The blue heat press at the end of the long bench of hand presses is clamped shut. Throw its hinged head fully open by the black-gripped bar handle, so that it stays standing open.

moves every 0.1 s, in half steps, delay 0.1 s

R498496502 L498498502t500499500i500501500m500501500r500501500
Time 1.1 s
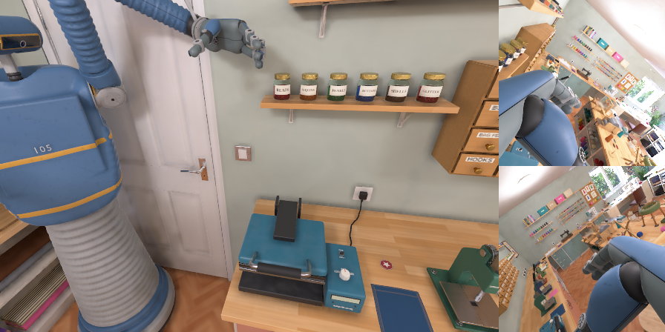C530 R356544324576542550555499416154t526483696i537667699m507668700r478668694e182506351 L485513440499533406400501501154t527518696i537333698m507332700r478331694e362457469

R498496502 L500502498502500496500t500491502i500509501m500509500r500509500
L503510488504500490500t500489501i500513501m500512500r500512500
L509522474507502480500t500484501i500514501m500512500r500512500
L512536459511502471500t499488500i500512500m500512500r500512500
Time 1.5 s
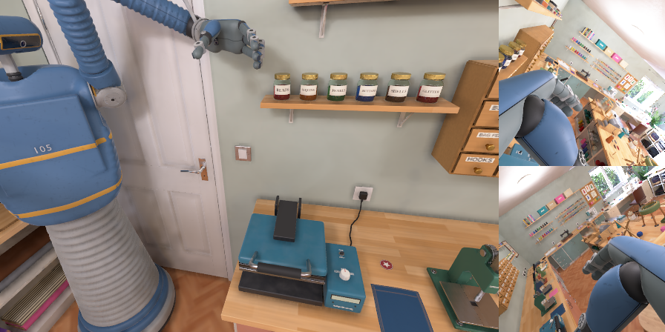C530 R356544324576542550555499416154t526483696i537667699m507668700r478668694e182506350 L485515439500535406400505501138t527507698i537345700m507342699r478342694e362458468

L516546449514504465500t499488500i500511500m500512500r500512500
L517552443516504461500t500488500i500511500m500512500r500512500e527556427
L517554441518504459500t500488500i500512500m500512500r500512500e526564421
R496496504 L515558441520504459500t500489500i500511500m500512500r500512500
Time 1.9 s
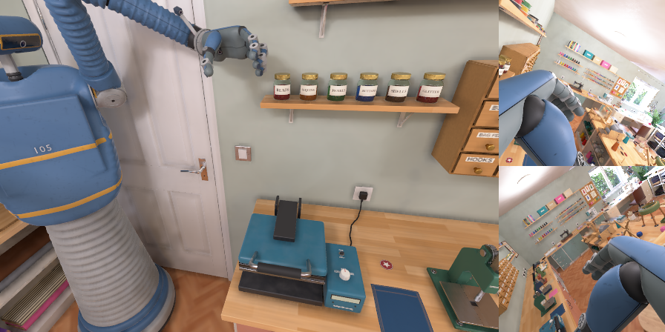C530 R356544324576542550555499416154t526483696i537667699m507668700r478668694e182506351 L489523430506542410403525505106t526491698i537360700m507358699r478357694e365463460

L515558441522504459500t500491500i500504500m500511500r500511500
L513560441524506461500t500493500i500504500m500502500r500506500
L511560441524506463500t500499500i500504500m500503500r500503500e513576425
L511562441526506465500t500497500m500502500e511580425
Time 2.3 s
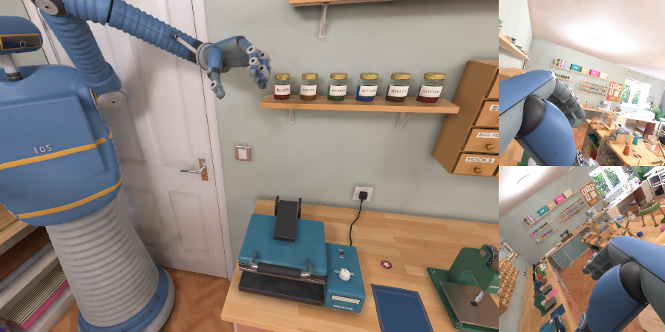C530 R356544324576542550555499416154t526483696i537667699m507668700r478668694e182506351 L492534419515552416413547514086t526480698i537368700m507368699r478369694e368474447

L511562441526508465500t501484498i500509499m500508499e507566442
L509564440528508465500t500496500i500503500m500501500e506540466
L507564442530508467500t500504500i500498500e507518488
L505564444532508466500m500498501e508506498
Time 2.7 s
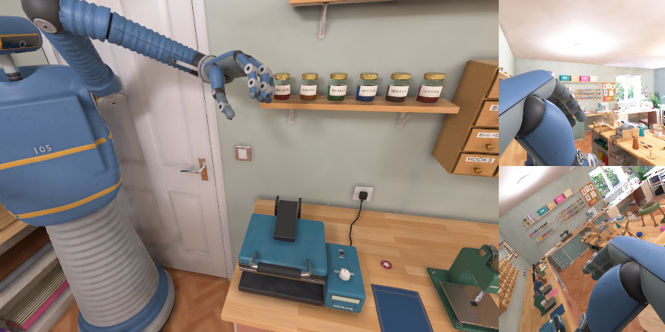C530 R356544324576542550555499416154t526483696i537667699m507668700r478668694e181506351 L495546409523562425425561527073t527472698i537375700m507372699r478370694e369484438

R498496506 L505564446533510468500e508502502
L503564446535510470500e510502502
L503566444535510472500e512502501
L503566444537510472500e512502501
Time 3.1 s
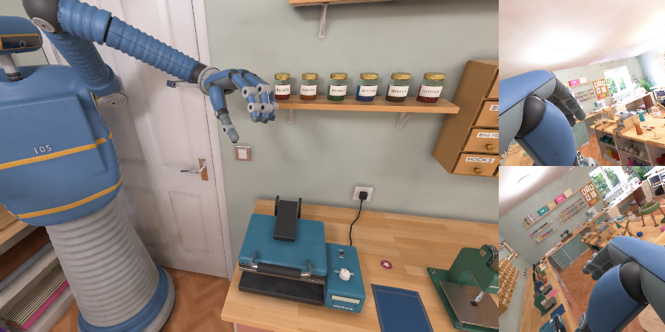C530 R356544324576542550555499416154t526483696i537667699m507668700r478668694e181506351 L497559400532571437440567544082t526479698i537371700m507371700r478370694e370484438

L501566444537512472500e512504501
L499566446537512474500e514504501
L498566448537512476500e516504503
L498566448539512476500e518504503
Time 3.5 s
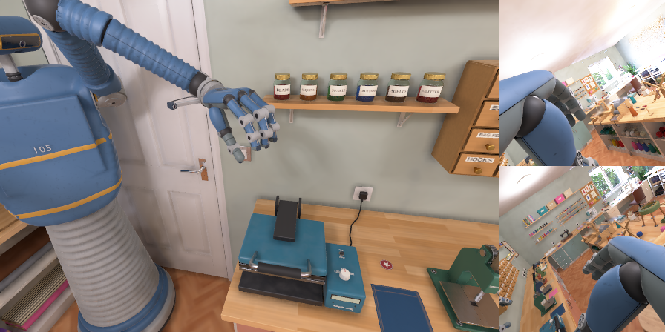C530 R356544324576542550555499416154t526483696i537667699m507668700r478668694e181506351 L498571390540578451454563562082t526479698i537371700m507371700r478370694e371483439

L498568450539514478500e520508501
L498568450539514480500e520516493
L498572450541516482500e520522489
L496572450541516482500e519528483
